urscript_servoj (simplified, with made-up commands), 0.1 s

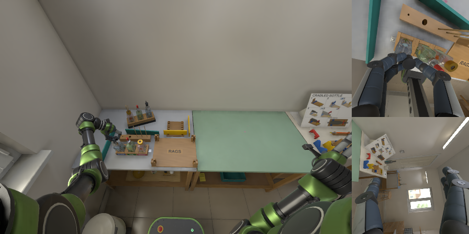R joints 53 -1 141 1 -88 0, 393 -623 510, 61 -79 4, -2 3 100, 126, tips 0 -75 146, 12 74 147, -12 74 147. L joints 31 33 59 47 -103 80, 606 428 178, 4 -12 -99, 26 -96 13, 12, tips 0 13 145, 12 -16 146, -12 -14 146. Torso joints 727. Base. Camera 112 3 970, 66 2 -75, 3 -100 0
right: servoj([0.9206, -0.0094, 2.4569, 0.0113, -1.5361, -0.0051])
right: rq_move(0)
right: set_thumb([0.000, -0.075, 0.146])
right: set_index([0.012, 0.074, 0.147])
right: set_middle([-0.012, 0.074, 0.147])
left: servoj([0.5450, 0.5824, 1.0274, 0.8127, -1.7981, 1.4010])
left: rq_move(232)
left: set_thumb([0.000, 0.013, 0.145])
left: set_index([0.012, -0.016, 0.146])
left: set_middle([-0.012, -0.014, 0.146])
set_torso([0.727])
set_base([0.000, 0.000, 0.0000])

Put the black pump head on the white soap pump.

left: servoj([0.5453, 0.5840, 1.0017, 0.8083, -1.7811, 1.3828])
left: rq_move(254)
left: set_thumb([0.000, 0.002, 0.141])
left: set_index([0.012, -0.005, 0.141])
left: set_middle([-0.012, -0.007, 0.143])
set_base([0.000, 0.000, -0.0001])
